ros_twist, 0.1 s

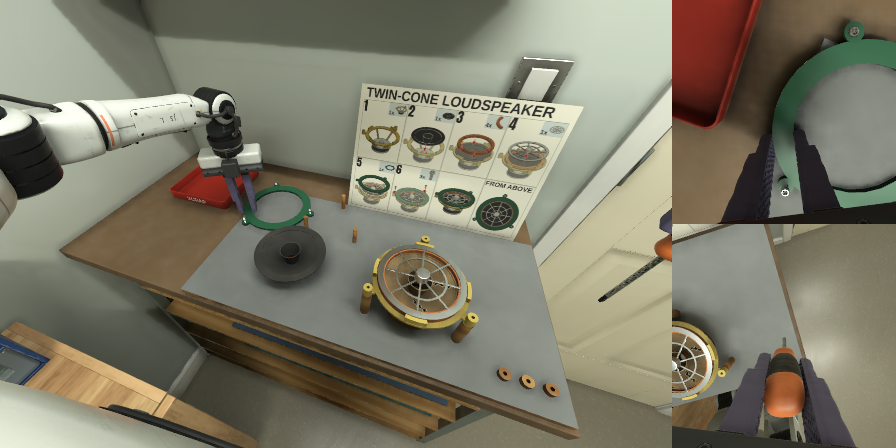R 416 -286 292, 0 0 -100, -48 -88 0, 29. L 584 381 26, 0 0 -100, 44 -90 0, 21. Base. Head 15 45. Camera 149 21 476, 68 18 -71, 26 -97 0

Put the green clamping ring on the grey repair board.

right_twist: {linear: {x: 0.000, y: 0.000, z: 0.000}, angular: {x: 0.00, y: 0.00, z: 0.00}}
right_gripper: {position: 0.019}
left_twist: {linear: {x: 0.000, y: 0.000, z: 0.000}, angular: {x: 0.00, y: 0.00, z: 0.00}}
left_gripper: {position: 0.034}
cmd_vel: {linear: {x: 0.000, y: 0.000}, angular: {z: 0.00}}
head: {pan: 0.00, tilt: 0.00}
